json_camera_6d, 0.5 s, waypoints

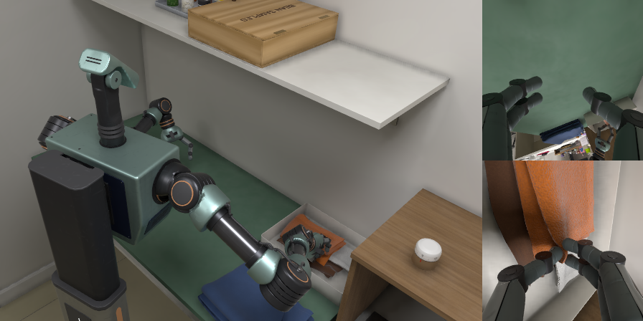R 281 311 1601, 47 30 83, 53 -85 1, 0, tips 0 -9 145, 12 8 146, -12 9 146. L -245 -2 1921, 34 91 22, 92 -38 12, 51, tips 0 34 145, 12 -33 147, -12 -34 147. Base. Camera 1243, 4 -81 -58
{"right": {"position": [0.281, 0.311, 1.601], "rotation": [-0.703, -0.436, 0.562, 0.532, -0.847, 0.008], "gripper": 0.000, "thumb": [0.000, -0.009, 0.145], "index": [0.012, 0.008, 0.146], "middle": [-0.012, 0.009, 0.146]}, "left": {"position": [-0.245, -0.002, 1.921], "rotation": [-0.194, -0.165, 0.967, 0.919, -0.376, 0.120], "gripper": 0.051, "thumb": [0.000, 0.034, 0.145], "index": [0.012, -0.033, 0.147], "middle": [-0.012, -0.034, 0.147]}, "base": [0.000, 0.000, 0.000]}

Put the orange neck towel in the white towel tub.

{"right": {"position": [0.282, 0.315, 1.598], "rotation": [-0.703, -0.436, 0.562, 0.532, -0.847, 0.008], "gripper": 0.000, "thumb": [0.000, -0.007, 0.144], "index": [0.012, 0.006, 0.146], "middle": [-0.012, 0.008, 0.146]}, "left": {"position": [-0.245, -0.002, 1.921], "rotation": [-0.193, -0.164, 0.967, 0.918, -0.377, 0.119], "gripper": 0.051, "thumb": [0.000, 0.034, 0.145], "index": [0.012, -0.033, 0.147], "middle": [-0.012, -0.034, 0.147]}, "base": [0.000, 0.000, 0.000]}
